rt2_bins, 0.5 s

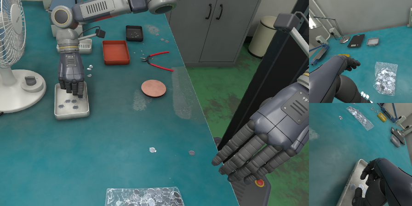R 344 -567 34, 0 0 -100, 70 71 0, 11, tips 18 28 106, 18 65 108, 7 43 74, -10 40 66, -21 39 59. L 464 -64 283, -1 -24 -97, -97 24 -5, 96, tips 15 12 123, 21 -106 124, 4 -106 125, -13 -107 122, -28 -104 102. Camera 769 -97 614, -65 -29 -71, -50 86 11

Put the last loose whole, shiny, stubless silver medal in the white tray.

0 128 128 178 128 128 128 185 126 120 127 126 137 128 128 128 128 128 128 128 128 128 128 128 128 128 128 128 128 0 128 128 128 128 128 128 128 128 128 128 128 128 128 128 128
